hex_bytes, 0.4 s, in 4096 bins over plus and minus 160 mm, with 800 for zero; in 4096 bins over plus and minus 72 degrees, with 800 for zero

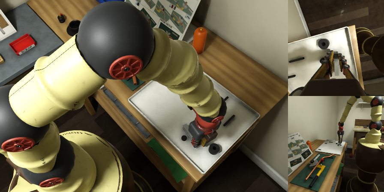R 143 900 315, -1 100 0, -87 -1 -49, 17. Camera 943, -6 86 50, 100 7 0

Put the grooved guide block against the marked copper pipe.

7E17FE6597FE8007F2FFF
